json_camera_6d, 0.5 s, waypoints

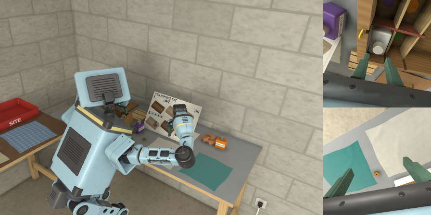R 96 197 1627, -5 88 48, -71 -37 60, 110. L -297 29 1999, 8 68 73, -92 -22 31, 34. Base. Camera 1137, 6 -88 -48
{"right": {"position": [0.096, 0.197, 1.627], "rotation": [-0.706, 0.307, -0.638, -0.706, -0.370, 0.604], "gripper": 0.110}, "left": {"position": [-0.297, 0.029, 1.999], "rotation": [-0.373, 0.700, -0.609, -0.924, -0.221, 0.311], "gripper": 0.034}, "base": [0.000, 0.000, 0.000]}

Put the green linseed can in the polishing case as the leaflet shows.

{"right": {"position": [0.096, 0.197, 1.627], "rotation": [-0.706, 0.307, -0.638, -0.706, -0.370, 0.604], "gripper": 0.110}, "left": {"position": [-0.286, 0.018, 1.973], "rotation": [-0.563, 0.621, -0.546, -0.820, -0.338, 0.462], "gripper": 0.037}, "base": [0.000, 0.000, 0.000]}
